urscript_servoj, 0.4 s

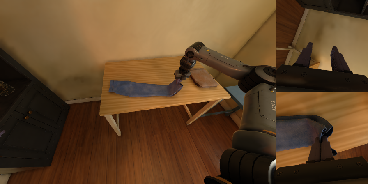R joints 114 76 -117 82 -83 -4 -51, 457 -619 938, 9 -17 -98, -57 -82 8, 6. L joints 93 69 -86 102 -42 -23 19, 673 384 1076, 85 -4 -53, 53 -2 85, 48. Torso joints 431. Base. Head -36 52. Camera 221 -44 1478, 50 -36 -79, -59 -81 0
servoj([1.9983, 1.3250, -2.0353, 1.4304, -1.4563, -0.0691, -0.8880]) # right
rq_move(238) # right
servoj([1.6171, 1.2077, -1.5051, 1.7771, -0.7400, -0.4094, 0.3295]) # left
rq_move(124) # left
set_torso([0.431])
set_base([0.000, 0.000, 0.0000])
set_head([-0.6279, 0.9086])

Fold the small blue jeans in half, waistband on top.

servoj([2.0915, 1.1603, -2.1918, 1.4734, -1.4649, -0.0550, -0.7195]) # right
rq_move(244) # right
servoj([1.6125, 1.2089, -1.5077, 1.7782, -0.7326, -0.4107, 0.3270]) # left
set_torso([0.434])
set_base([0.000, 0.000, 0.0002])
set_head([-0.6258, 0.9078])
